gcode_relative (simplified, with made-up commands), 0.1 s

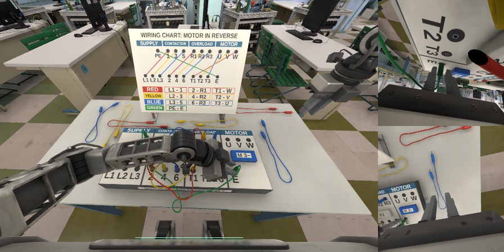R 424 -396 207, 6 0 -100, -1 -100 0, 21. L 279 -144 82, -3 -75 -66, 100 -4 0, 21. Base. Head 0 50. Camera 117 0 494, 64 0 -77, 0 -100 0

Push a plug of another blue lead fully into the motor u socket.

T1 G91 G1 X17.2 Y2.0 Z-12.4 A-0.5 B-4.9 C-0.6 S21.4
T2 G91 G1 X1.5 Y9.6 Z12.7 A0.5 B-0.9 C-0.7 S21.4
